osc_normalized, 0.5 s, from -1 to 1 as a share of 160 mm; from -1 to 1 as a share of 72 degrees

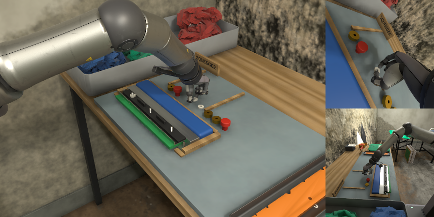R 624 -100 31, 0 0 -100, 94 34 0, 6, tips 15 25 91, 15 50 92, 6 37 55, -8 34 50. Base. Camera 85 -756 582, 44 69 -57, 83 -55 -3

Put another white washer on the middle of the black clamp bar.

[-0.001, -0.003, 0.057, 0.000, 0.000, 0.000, 1.00, 0.000, 0.000, 0.000, 0.000, 0.000, 0.000, 0.000, 0.003, -0.006, 0.000, 0.006, -0.013, 0.000, 0.000, 0.000]
